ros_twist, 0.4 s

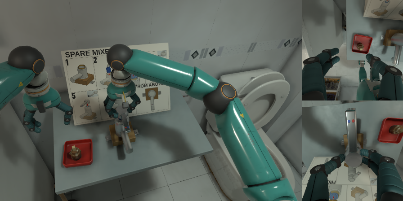R 555 29 1000, 3 -3 -100, 2 100 -3, 35, tips 0 -26 144, 12 26 146, -12 27 146. L 535 254 1028, 0 0 -100, -2 -100 0, 65, tips 0 42 145, 12 -41 146, -12 -40 146. Camera 77 139 1583, 63 -28 -73, -32 -94 9

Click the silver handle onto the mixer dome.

right_twist: {linear: {x: 0.000, y: 0.001, z: -0.037}, angular: {x: 0.00, y: 0.00, z: 0.00}}
right_gripper: {position: 0.021}
right_thumb: {thumb_x: 0.000, thumb_y: 0.000, thumb_z: 0.000}
right_index: {index_x: 0.000, index_y: 0.000, index_z: 0.000}
right_middle: {middle_x: 0.000, middle_y: 0.000, middle_z: 0.000}
left_twist: {linear: {x: 0.000, y: 0.000, z: 0.000}, angular: {x: 0.00, y: 0.00, z: 0.00}}
left_gripper: {position: 0.066}
left_thumb: {thumb_x: 0.000, thumb_y: 0.000, thumb_z: 0.000}
left_index: {index_x: 0.000, index_y: 0.000, index_z: 0.000}
left_middle: {middle_x: 0.000, middle_y: 0.000, middle_z: 0.000}
